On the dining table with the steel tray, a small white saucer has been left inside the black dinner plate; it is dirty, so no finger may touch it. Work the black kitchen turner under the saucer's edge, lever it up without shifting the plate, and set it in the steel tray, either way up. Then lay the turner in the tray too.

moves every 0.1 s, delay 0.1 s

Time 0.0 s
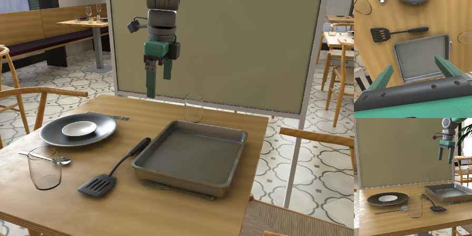C524 R487562440493599513530490595110e502465355

hold
B505500500
B516500500
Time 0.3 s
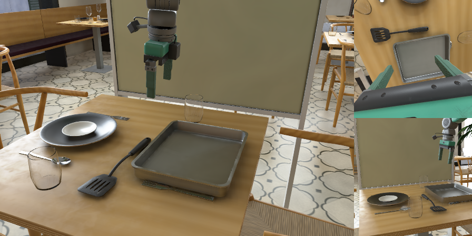C524 R487562440493599513530490595110e502465355

B531499500
B545499499
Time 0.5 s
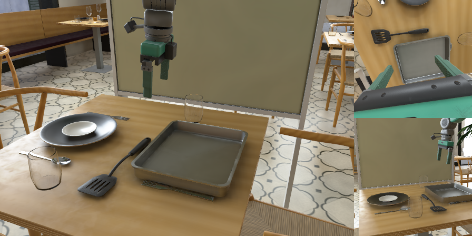C524 R483562441493599513530490595110e499465356

B553500499
B556499499
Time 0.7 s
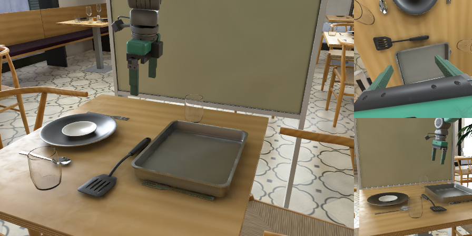C524 R473562445493599513531490595110e490465359

B552499500
B544500500
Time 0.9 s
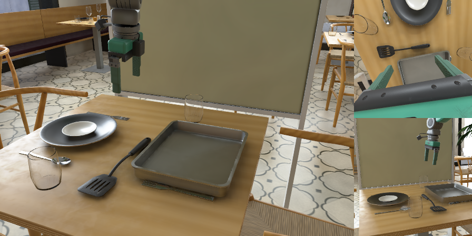C524 R462562450493599513531490595110e479465364

B532500500
B516499500
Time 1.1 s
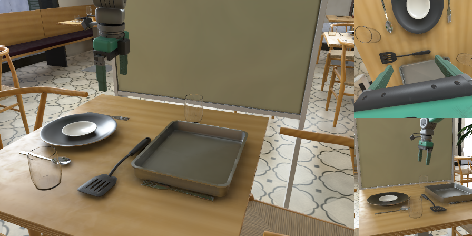C524 R453561453493599513531490595110e469465368

hold
hold
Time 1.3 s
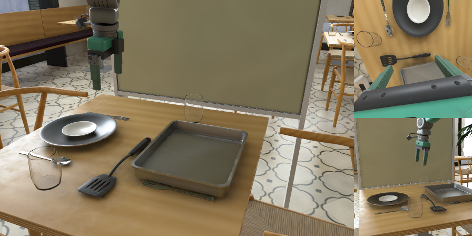C524 R450561454493599513531490595110e465465370

hold
hold
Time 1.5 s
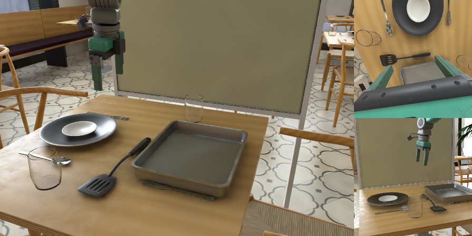C524 R451562454493599513531490595110e465465369

hold
R500501500500499500460
